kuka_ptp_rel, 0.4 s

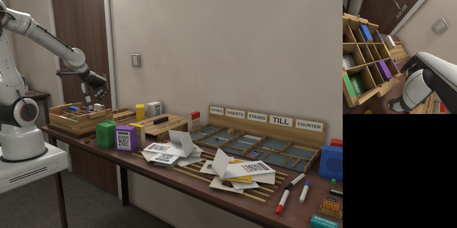R joints -16 -15 135 -3 24 -24, 503 139 166, 11 -13 -99, 87 49 3, 67, tips 21 6 177, 21 127 178, 9 62 105, -14 57 94, -31 55 85. Torso joints 472. Base. Camera -315 -1089 470, 74 63 -25, 64 -77 -2

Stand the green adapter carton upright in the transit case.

PTP_REL {A1 9.36, A2 0.30, A3 -0.57, A4 24.98, A5 8.74, A6 -41.61}
GRIP(67.2)
